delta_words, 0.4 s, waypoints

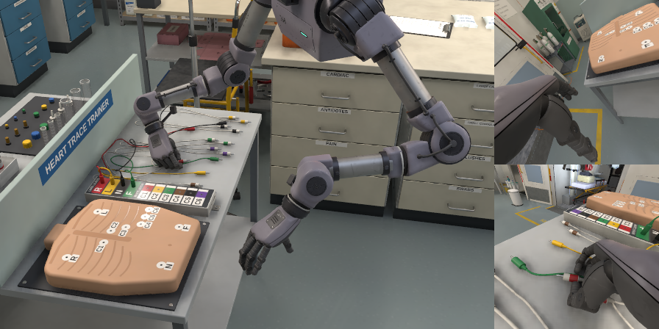R -233 1047 1556, 46 88 12, 8 10 -99, 8, tips 16 31 108, 22 62 109, 5 44 74, -11 40 66, -27 38 59. L 40 904 961, 0 100 0, 92 0 39, 96, tips 15 12 123, 26 -105 124, 5 -106 125, -16 -106 122, -40 -102 103. Base. Camera 1044, 0 56 83, 100 1 0

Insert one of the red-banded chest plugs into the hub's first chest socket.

R right 1 down 3 away 1 tipaway 0 close 6t499503500i499494501m500500501l500500499 L right 0 B500500500
